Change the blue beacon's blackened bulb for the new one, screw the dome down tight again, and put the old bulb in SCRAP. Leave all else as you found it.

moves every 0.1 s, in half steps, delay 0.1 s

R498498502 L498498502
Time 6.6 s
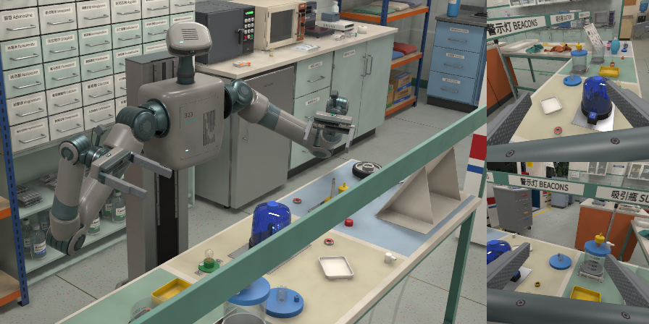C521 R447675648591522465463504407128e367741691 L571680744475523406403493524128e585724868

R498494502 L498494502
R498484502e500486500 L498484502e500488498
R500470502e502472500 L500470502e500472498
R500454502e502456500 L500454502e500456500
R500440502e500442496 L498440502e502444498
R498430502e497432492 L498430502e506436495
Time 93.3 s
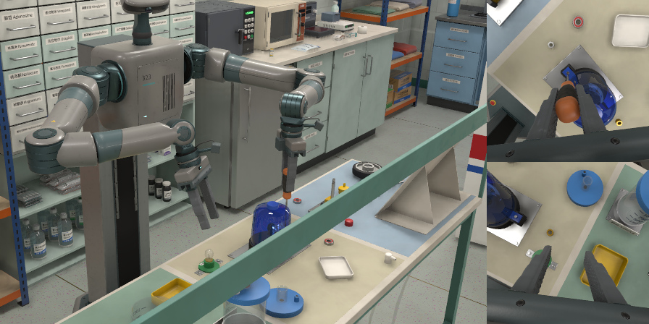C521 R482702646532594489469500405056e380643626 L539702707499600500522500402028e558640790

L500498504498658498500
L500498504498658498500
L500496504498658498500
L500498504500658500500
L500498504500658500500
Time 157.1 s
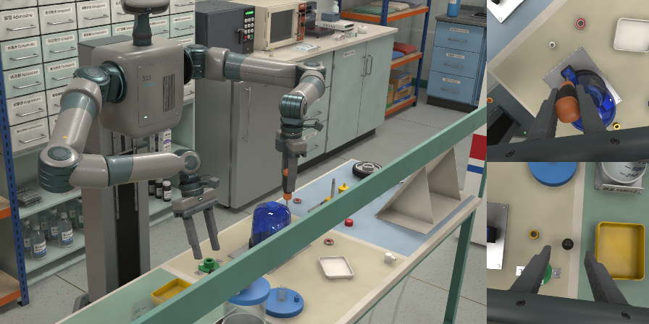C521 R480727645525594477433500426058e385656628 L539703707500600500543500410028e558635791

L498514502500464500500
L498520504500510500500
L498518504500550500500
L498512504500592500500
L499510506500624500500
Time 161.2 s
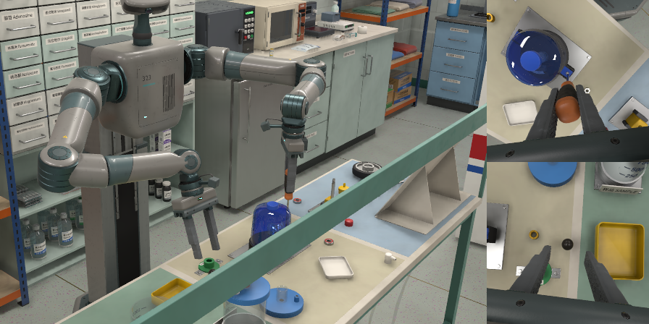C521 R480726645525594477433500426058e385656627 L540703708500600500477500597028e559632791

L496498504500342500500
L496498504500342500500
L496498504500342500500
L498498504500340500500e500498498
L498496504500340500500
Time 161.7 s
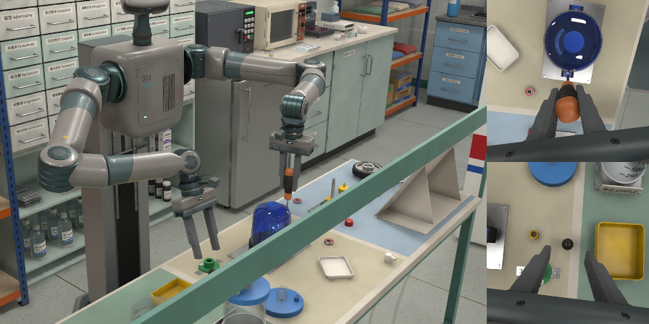C521 R480726645525594477433500426058e385656627 L540703708500600500404500528028e559633791

L498496502500340500500
L496498502500342500500
L496498502500342500500
L496498502500342500500
L498498500500340500500
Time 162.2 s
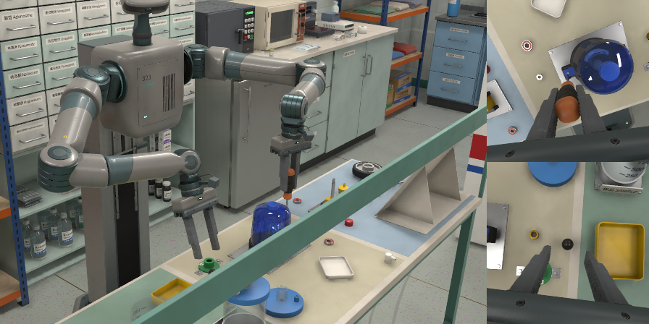C521 R480726645525594477433500426058e385656628 L539703708499600500429499429028e559632791

L498498500502340500500e497500490
L500498500502340500500
L500498500502344500500
L498498500500364500500
L498500502500388500500
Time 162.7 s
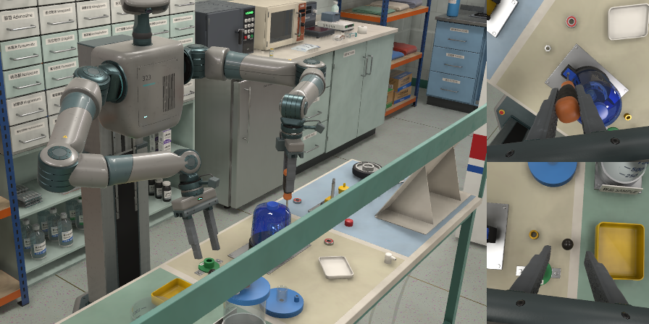C521 R480726645525594477433500426058e385656628 L539703707500600500527500404028e558632791

L498506502500428500500
L500514502500464500500
L500518502500510500500
L498516504500548500500
L499512506500590500500
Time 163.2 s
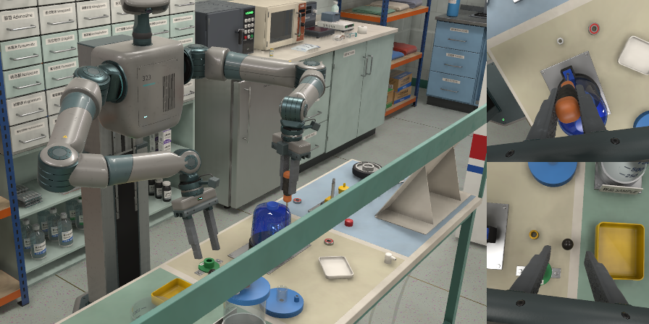C521 R480726645525594477433500426058e385656628 L539705707499600500558500419028e558634790

L499510506500624500500e500500500
L499510506500646500500
L501510506500656500500
L501510506500658500500
L501510506500660500500
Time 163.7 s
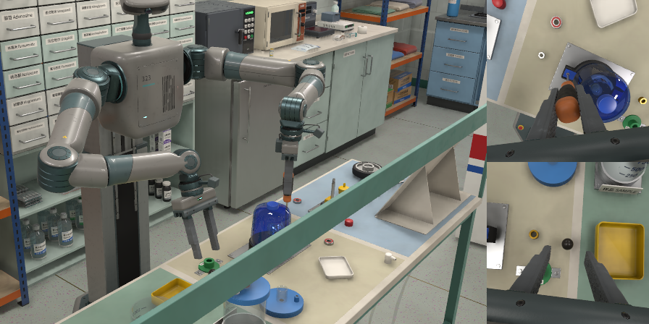C521 R480726645525594477433500426058e385656627 L539705708500600500479500402028e558633791

L501510506500660500500
L501510506500662500500
L502510504500660500500
L502510504500660500500e500500500
L502510504500660500500
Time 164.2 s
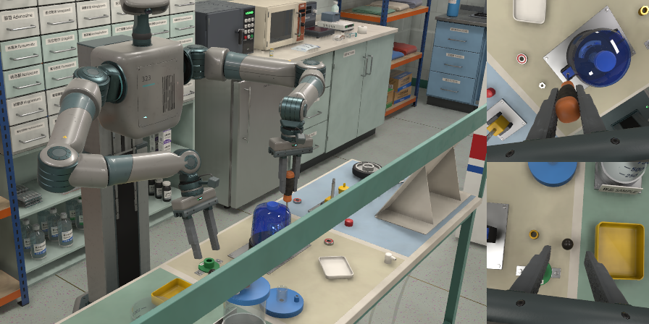C521 R480726645525594477433500426058e385656627 L539705708500600500404500471028e559634791

L502510504500662500500
L502510504500662500500
L502510502500662500500
L500510502500660500500
L500510502500660498500
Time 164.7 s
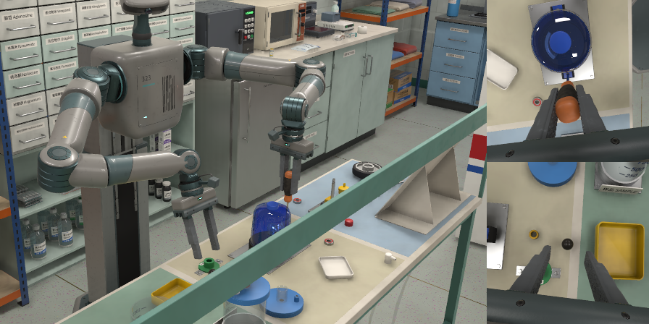C521 R480726645525594477433500426058e385656627 L540705708499600500429500570028e559633791

L500510502500660498500
L500510502500660498500
L500510502500662500500e499500494
L500510502500662500500
L498512502500654500500
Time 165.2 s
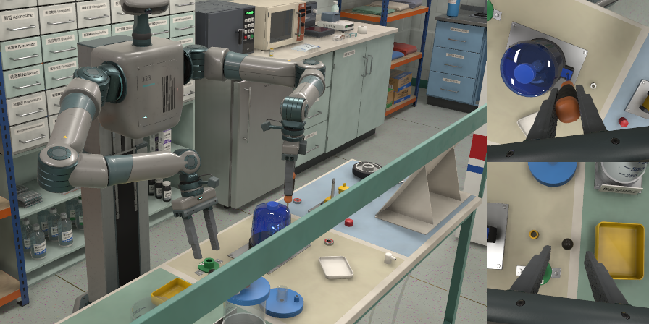C521 R480726645525594477433500426058e385656627 L540705707499600500527500596028e558633791

L498510502500614498500
hold
hold
hold
L500510504500504500500
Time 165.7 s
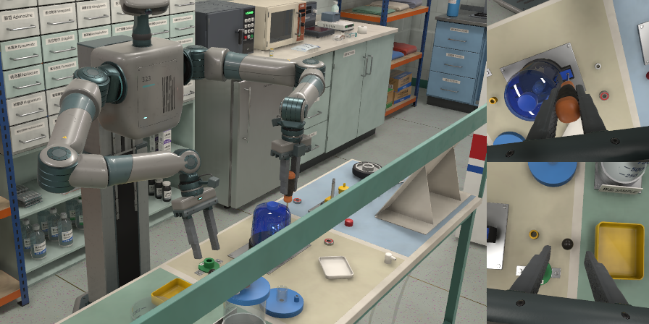C521 R480726645525594477433500426058e385656627 L539705707500600500576500565028e558633790

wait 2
L500498504
L500486504500494500500
L500484504500454500500
L500484504500408500500
L500488504500370500500
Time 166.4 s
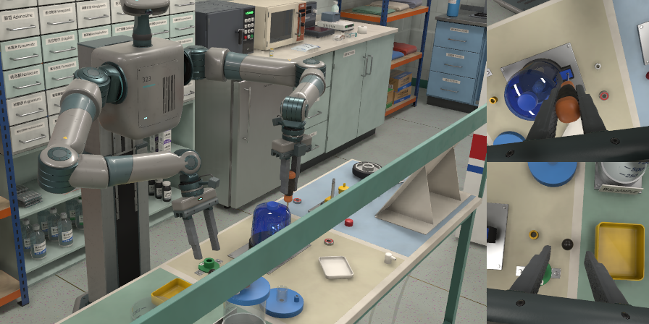C521 R480727645525594477433500426058e385656627 L540704707499600500573500568028e558632790

L500494504500352500500
L500496504500344500500
L501498506500342500500e500498498
L499498506500340500500
L499498506500342500500
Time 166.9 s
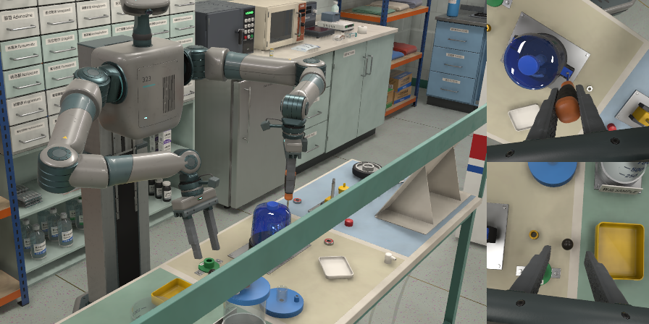C521 R480726645525594477433500426058e385656627 L540703707500600500488500599028e559632791

L496498504500342500500
L496498504500342500500
L496498504500340500500e500498498
L496498504500340500500
L498498504500340500500
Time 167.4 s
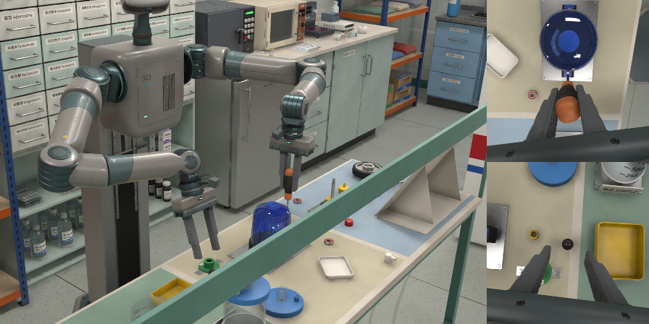C521 R480726645525594477433500426058e385656628 L540703708500600500407500538028e559631791

L496498502500342500500
L498498502500342500500
Re506502499 L496498500500342500500e497496494
L496498500500340500500
L498498500500340500500
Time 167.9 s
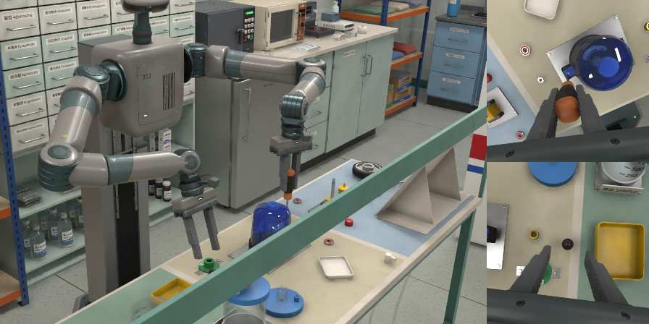C521 R480726645525594477433500426058e385655628 L539703708500600500422500437028e559631791

L498498502500340500500
L500498502502342500500
L500498502502346500500
L500498500502362500500
L498498500500388500500
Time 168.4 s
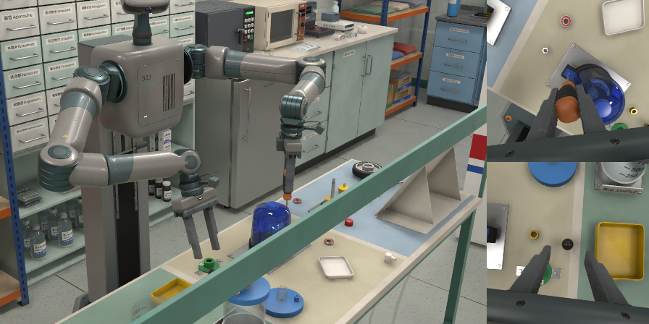C521 R480726645525594477433500426058e385655627 L539703708500600500517500401028e558630791

L498506502500426500500
L498514502500464500500
L500518504500510500500e500508496
L500518504500548500500e500508496
L499512506500590500500e500504498
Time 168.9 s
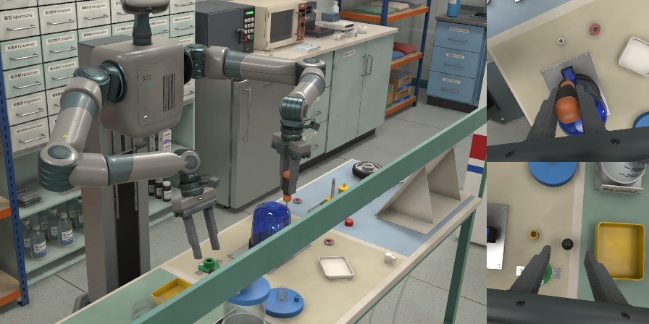C521 R480726645525594477433500426058e385655627 L539705707500600500561500421028e558632790

L499510506500624500500e500506498
L499512506500646500500e500508498
L501512506500656500500
L501512506500658500500
L501512506500660500500
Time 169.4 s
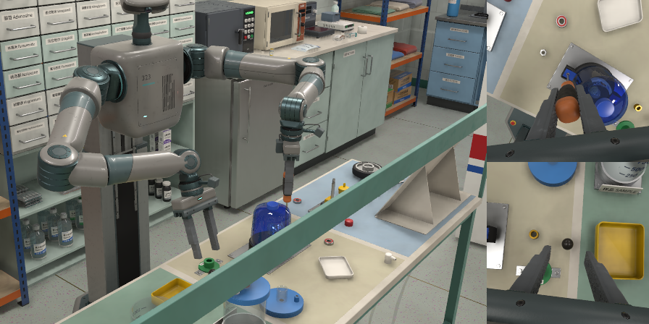C521 R480726645525594477433500426058e385655627 L539705708500600500489500401028e558631790

L501512506500660500500
L503512506500662500500
L503512506500660500500
L503512506500660500500
L503512506500660500500e500504496
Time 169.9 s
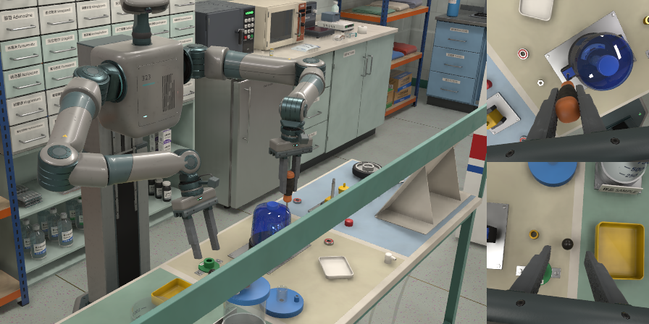C521 R480726645525594477433500426058e385655627 L539705708500600500408500461028e559632791

L502512504500662500500
L502512504500662500500
L502512504500662498500
L500512502500660498500
L500512502500660498500
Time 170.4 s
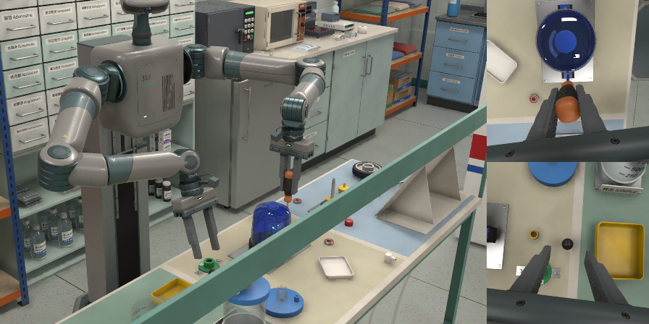C521 R480726645525594477433500426058e385655627 L540705708499600499422500562028e559632791

L500512502502660498500
L500512502502660498500
L500512502500662500500e499502494
L500512502500662500500
L500512502500654500500
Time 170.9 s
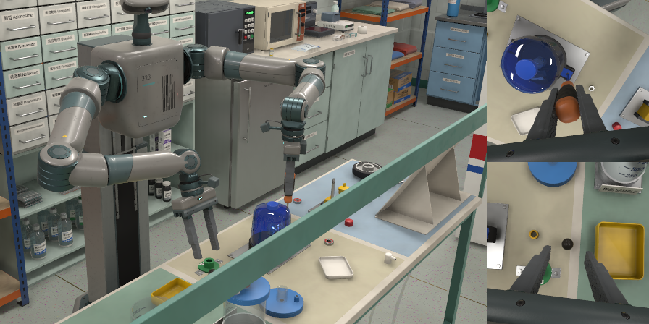C521 R480726645525594477433500426058e385655627 L540705707500600500516500599028e558632790

L500512502500614498500
hold
L500512504
hold
L500512504500504500500
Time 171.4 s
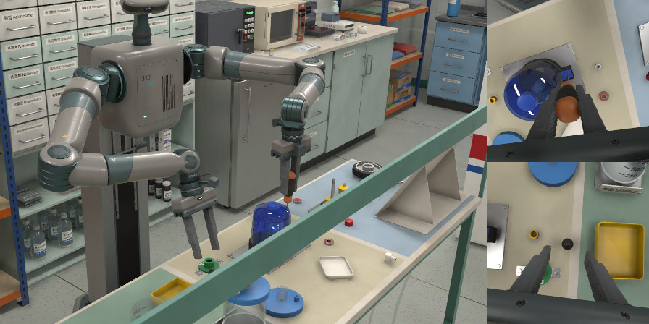C521 R480726645525594477433500426058e385655627 L540705707500600500576500565028e558631790

hold
hold
hold
L500498504
L500486504500494500500
L500484504500454500500
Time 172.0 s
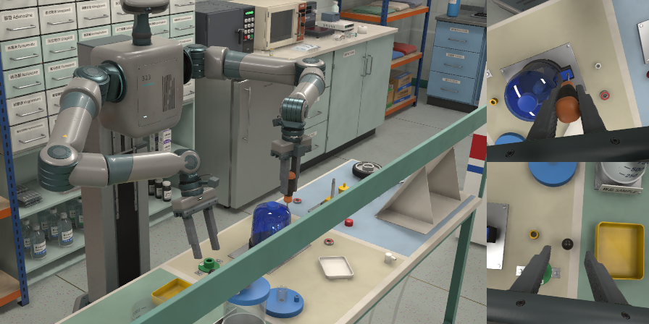C521 R480726645525594477433500426058e385655627 L540705707499600500577500564028e558631790

L501484506500408498500
L501488506500370498500
L501494506500352500500
L500496504500344500500e500498500
Re502508502 L500498504500342500500
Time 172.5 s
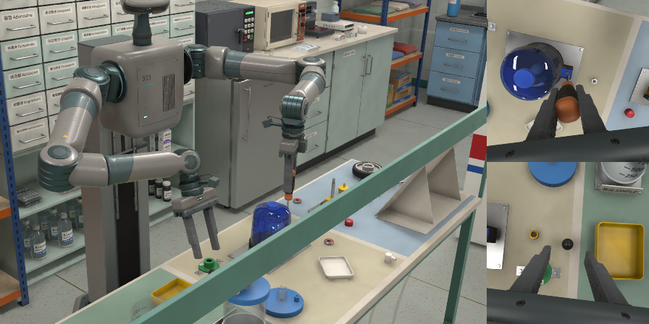C521 R480726645525594477433500426058e385655627 L540703708500600500520500598028e558630791

L498498504500342500500e500496500
L498500504500342500500
L496498504500340500500
L497498506500340500500
L496498504500340500500e498496498
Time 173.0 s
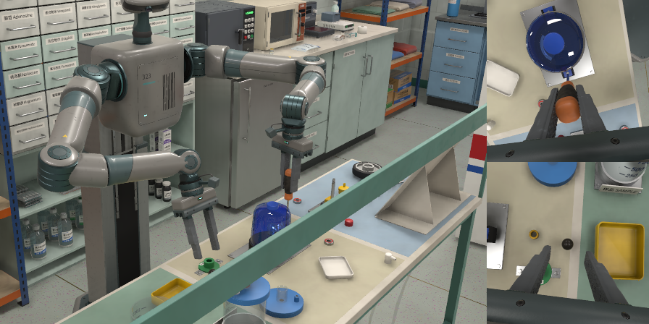C521 R480726645525594477433500426058e385655628 L540704708500600500424500565028e559630791

L498498504500342500500
L498498502500342500500
L496496502500342500500
L496498502500340500500
L496498502500340498500
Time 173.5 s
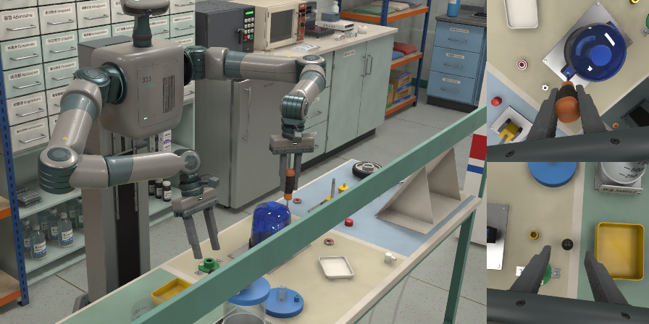C521 R480726645525594477433500426058e385657627 L539704708499600500406500465028e559629791

L498498502500340498500
L498498500500342500500
L498498500500342500500e497492492
L498498500500342500500
L498498500500344500500
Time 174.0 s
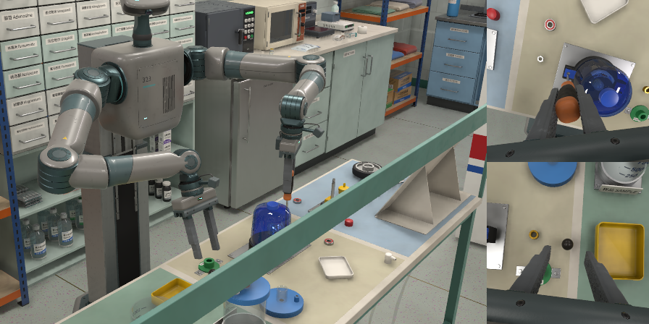C521 R480726645525594477433500426058e385657627 L539704708500600500486500401028e558629791

L500498502500362500500
L500500502500388500500
L500506502500426500500
L500514502500464500500
L498518502500502500500
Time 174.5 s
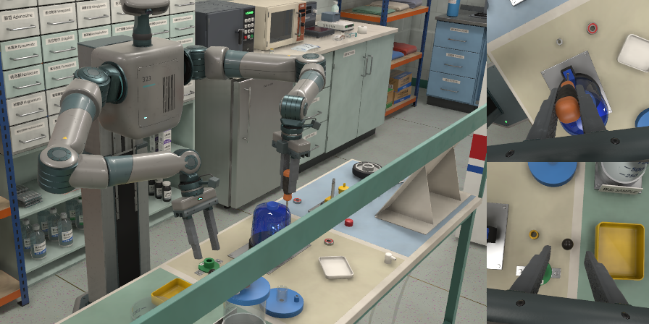C521 R480726645525594477433500426058e385657627 L539704707500600500560500420028e558627790

L498518504500536500500
L498512504500578500500
L499512506500616500500
L501512506500642500500
L501512506500654500500
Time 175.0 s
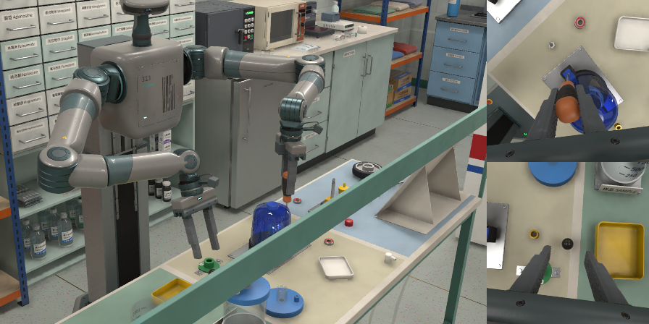C521 R480726645525594477433500426058e385656628 L539705707500600500526500403028e558629790

L501512506500658500500e500506498
L501512506500660500500
L501512506500660500500
L503512506500662500500
L503512506500662500500
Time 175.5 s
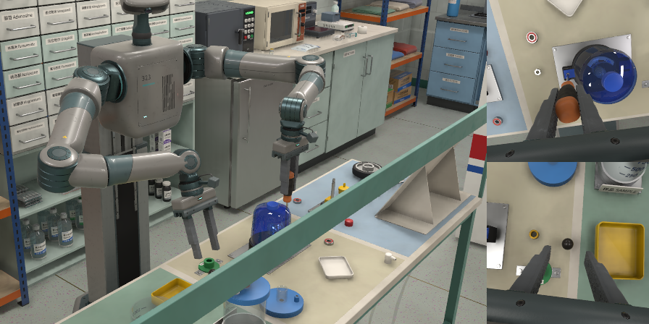C521 R480726645525594477433500426058e385656628 L539705708500600500429500429028e558629790

L503512506500662500500
L503512506500662500500
L502512504500662500500
L502512504500662498500e500508496
L502512504500664498500e497504494
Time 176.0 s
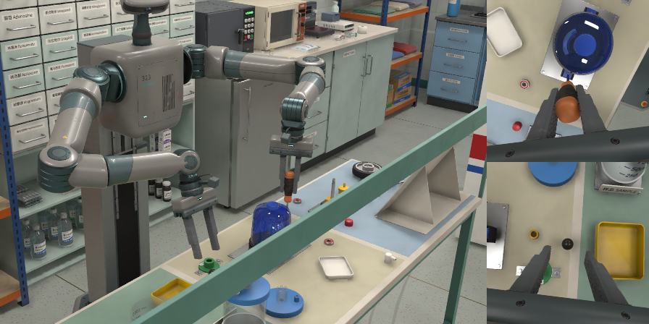C521 R480726645525594477433500426058e385656628 L540705708499600500404499527028e559630791

L502512502500664498500
L502512502500666498500
L500512502500652498500
L500512502500610498500
L500512504500566498500
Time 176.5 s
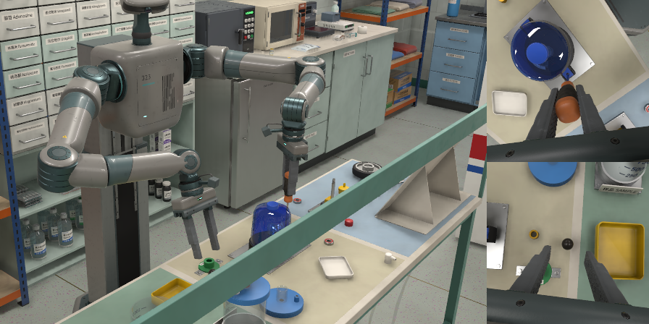C521 R480726645525594477433500426058e385656628 L540705707499600500472500596028e558630791

hold
hold
hold
hold
L500512504500504498500
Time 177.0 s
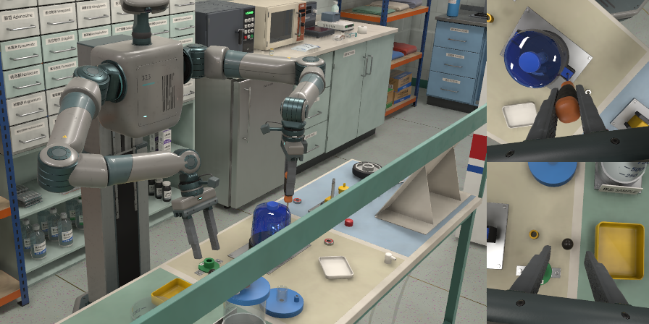C521 R480726645525594477433500426058e385656628 L540705707499600500488500599028e558631790

L500512504500500498500
L500506504
L500500504500498500500
L499490506500494500500
L495478511500486500500
L482466522500466498500
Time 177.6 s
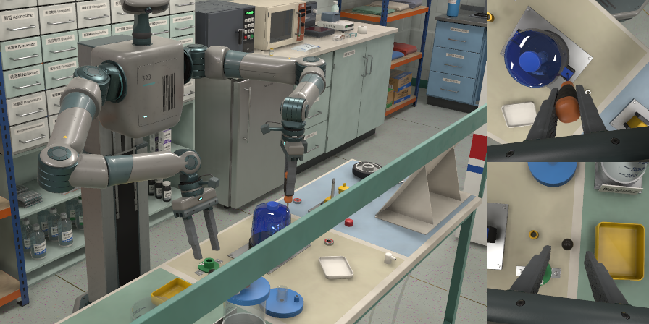C521 R480727645525594477433500426058e385656628 L540705707499600500486500599028e558630791

L467462533502442500500
L449468539500414500500e503478514
L437476540500394500500e503482514
L427482533500382500500e500482504
L420486521500376502500e495486486
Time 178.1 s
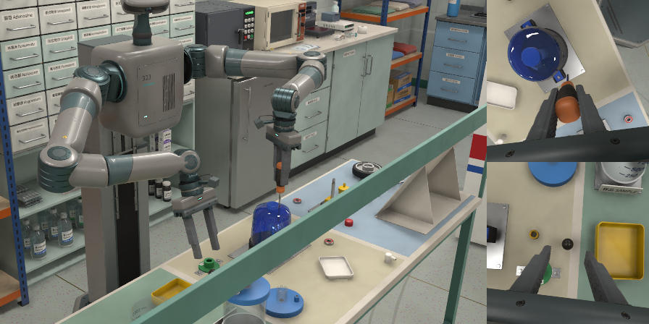C521 R480726645525594477433500426058e385656628 L532699713500600500443501582028e559626794

L414488508500372502500e489482471
L413486490500368502500
L413486476500366500500
L418486459500364500500
L423486447500362500500
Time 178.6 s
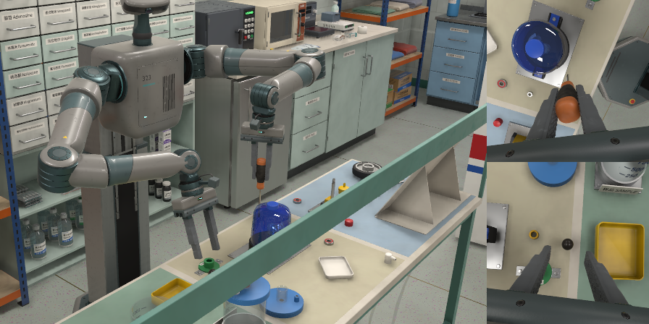C521 R480726645525594477433500426058e385656628 L516697713500600500400500509028e557622788

L433486432500356500500
L444484421500350500500
L459484409498346500500
L475484404498346500500e448480416
L495486402498346500500
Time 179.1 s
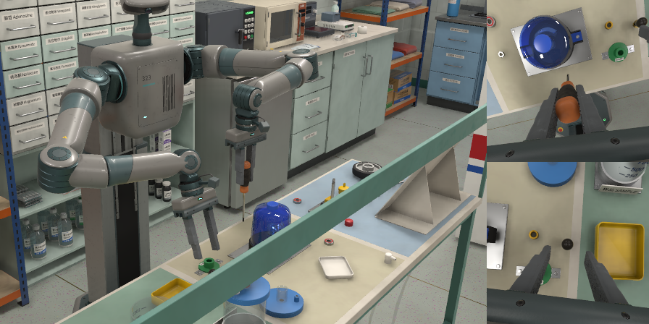C521 R480726645525594477433500426058e385656628 L504695698500600501437500422028e549620772

L517486404498344500500
L536488412498348500500
L551490425498356498500
L553500443500378498500
L549510461500406498500
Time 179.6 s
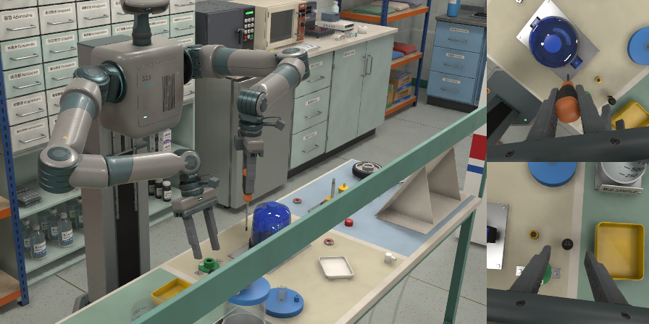C521 R480726645525594477433500426058e385656628 L509693680499600500533501405028e540617760

L534516477500438500500
L519518490498466500500
L510514499
hold
L500502504500498498500
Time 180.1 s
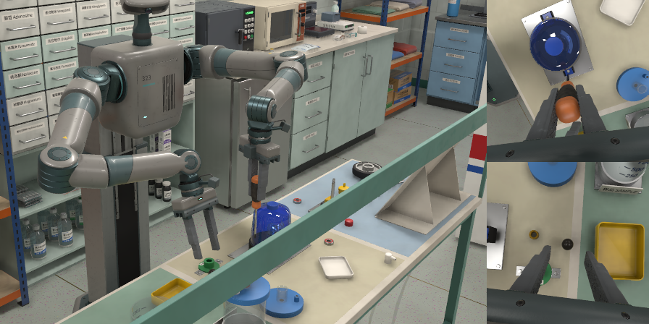C521 R480726645525594477433500426058e385656628 L514696676499600500563500423028e539618757

hold
hold
hold
L500516502
L500534502500498502500
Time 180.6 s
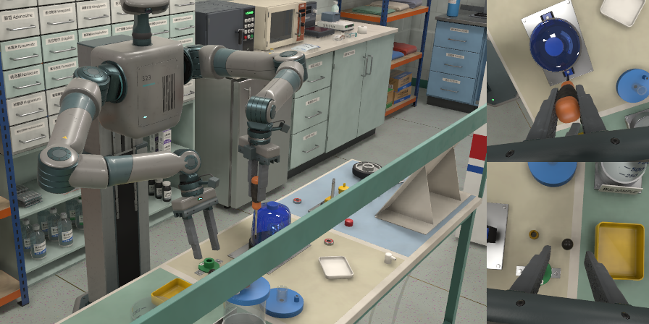C521 R480726645525594477433500426058e385656628 L514696676500600500564500423028e538618757

L500542502
L500536502
L500526502
L498520502500504498500
L498516504500526498500
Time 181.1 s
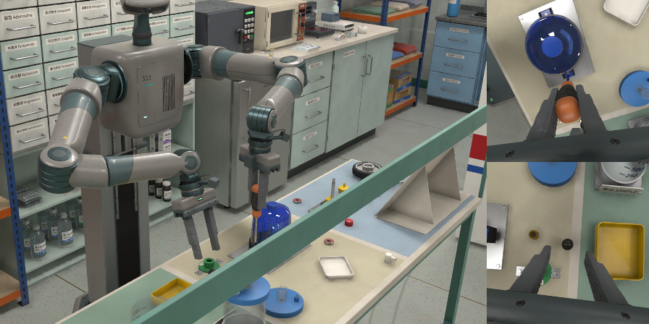C521 R480726645525594477433500426058e385656628 L514703676499600500565501424028e539623757

L498514504500556500500
L498510504498594500500
L498510504498624502500
L500510504500644502500
L500510504500654502500
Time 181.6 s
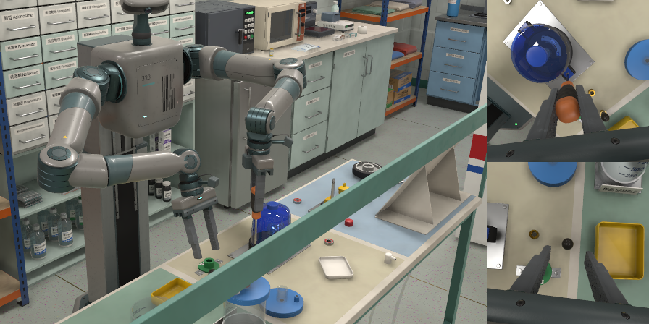C521 R480726645525594477433500426058e385656628 L514704676500600500520500402028e539624757

L500510504500658500500
L501510506498660500500
L501510506498660502500
L503510506498660502500
L502510504500660502500
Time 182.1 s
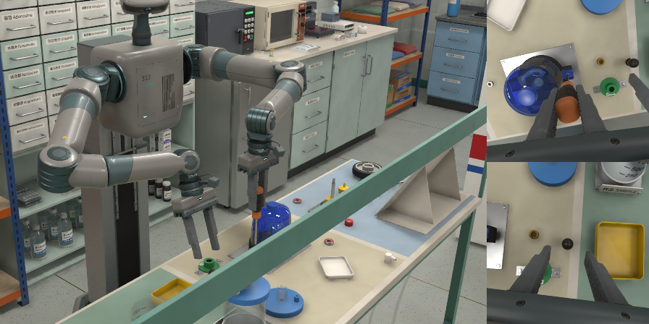C521 R480726645525594477433500426058e385656628 L514704676500600500425500434028e539627757

L502510504500660500500
L500508504500660500500
L500508504498660500500
L502508502500660500500
L502508502500660502500
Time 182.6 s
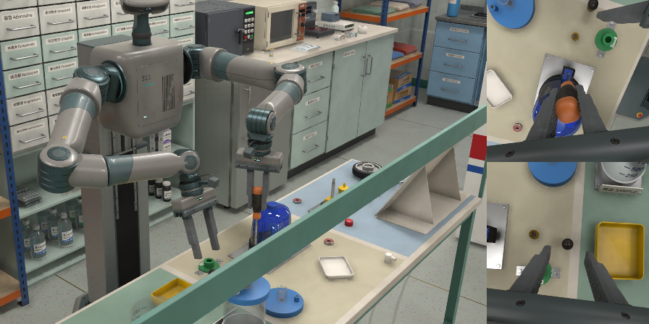C521 R480726645525594477433500426058e385656628 L515705676500600500406500534028e539629757

L502508502500660502500
L500508502500660500500
L500508502498660500500
L500508502498660500500
L500508502500660500500
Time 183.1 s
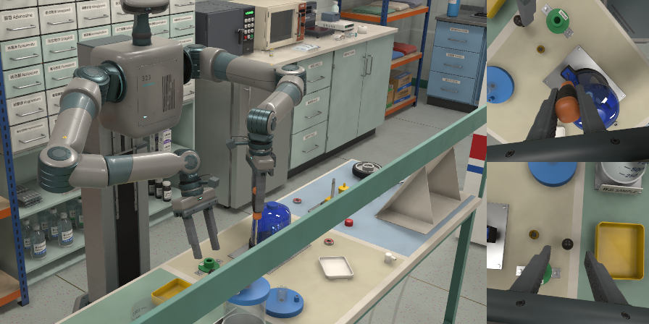C521 R480726645525594477433500426058e385656628 L515705676500600500484500599028e539630757

L500508500500660500500
L500508500500652500500
L500508502500612500500
L500508502498566500500
hold
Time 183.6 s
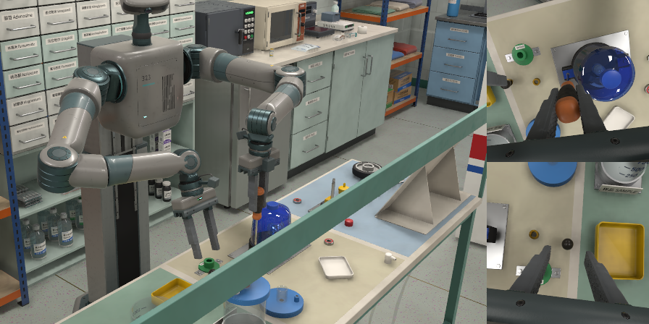C521 R480726645525594477433500426058e385656628 L515705675500600501571500570028e539631757

hold
hold
hold
L500496502
L500484502500492500500
L500482502500452500500
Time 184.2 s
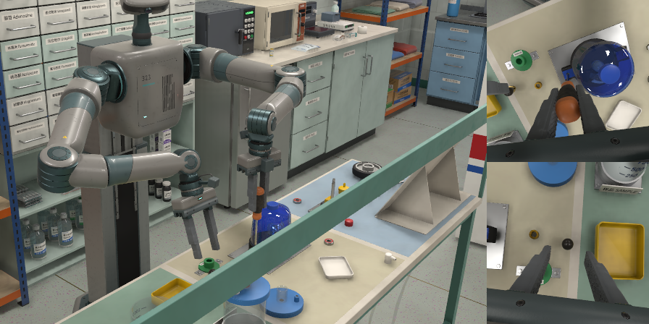C521 R480726645525594477433500426058e385656628 L515705676500600500577500564028e539631757

L500482504500406500500e498482498
L501488506500370500500
L501494506500352500500
L501498506500346500500
L500498504500342500500
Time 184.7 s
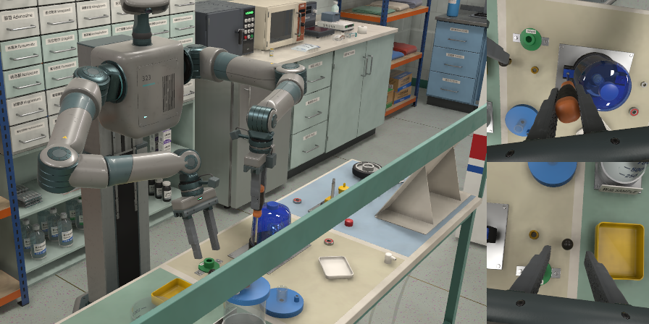C521 R480726645525594477433500426058e385656628 L515703676500600500529500596028e539628757

L500498504500342500500
L498498504500342500500
L499498506500342500500
L499496506500342498500
L498496504500340498500
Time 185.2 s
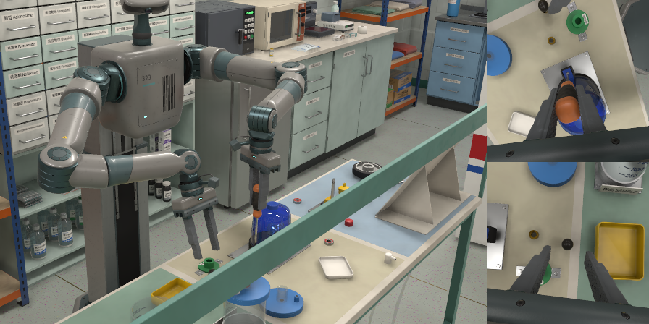C521 R480726645525594477433500426058e385656628 L515703676499600500431499572028e540627757

L496496504500340500500
L496498502500340500500
L496498504500342500500
L498498502500342500500e493490491
L498498502500342500500
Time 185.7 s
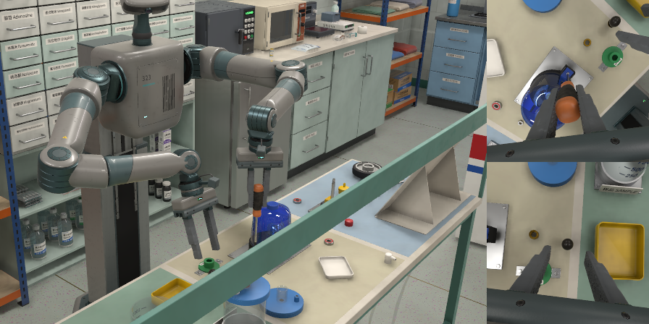C521 R480726645525594477433500426058e385656628 L515703676500600500403500474028e539626758

L498498502500340500500
L498498502500340500500
L498498502502340500500
L498496502502342500500
L498496500502346500500
